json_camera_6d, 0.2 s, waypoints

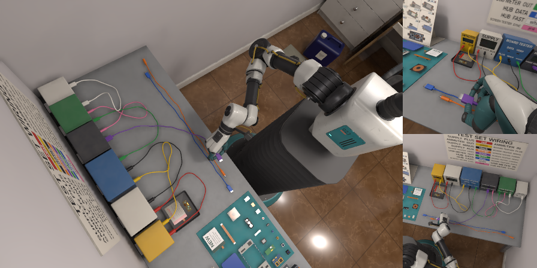R 71 100 1110, 7 61 79, -81 50 -31, 7, tips 19 31 107, 18 62 108, 7 45 63, -10 42 56, -22 41 51. Base. Camera 1118, 18 -29 -94
{"arm": {"position": [0.071, 0.100, 1.110], "rotation": [0.586, 0.618, -0.524, -0.807, 0.502, -0.311], "gripper": 0.007, "thumb": [0.019, 0.031, 0.107], "index": [0.018, 0.062, 0.108], "middle": [0.007, 0.045, 0.063], "ring": [-0.010, 0.042, 0.056], "little": [-0.022, 0.041, 0.051]}, "base": [0.000, 0.000, 0.000]}

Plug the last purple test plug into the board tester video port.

{"arm": {"position": [0.015, 0.092, 1.079], "rotation": [0.324, 0.722, -0.611, -0.945, 0.212, -0.251], "gripper": 0.000, "thumb": [0.021, 0.048, 0.097], "index": [0.022, 0.043, 0.097], "middle": [0.007, 0.045, 0.063], "ring": [-0.011, 0.043, 0.056], "little": [-0.022, 0.042, 0.051]}, "base": [0.000, 0.000, 0.000]}
